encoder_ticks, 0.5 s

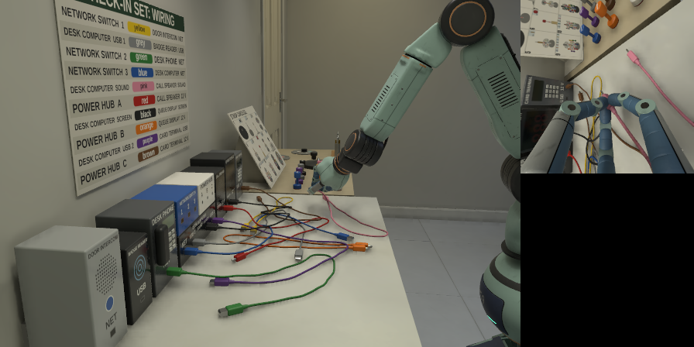R joints 8 9 130 69 -37 147, 460 -211 65, 49 -65 -58, -35 46 -81, 4, tips 0 -6 145, 11 3 145, -11 3 145. Torso joints 115. Base. Camera 394 1000 381, 18 -96 -22, -98 -19 -1
2137,2154,3522,2834,1630,3720,4,0,-6,145,11,3,145,-11,3,145,115,0,0,2048

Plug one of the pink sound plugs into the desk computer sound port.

1898,2081,3612,2891,1529,3715,0,0,1,141,-5,-3,136,4,-3,136,115,0,0,2048
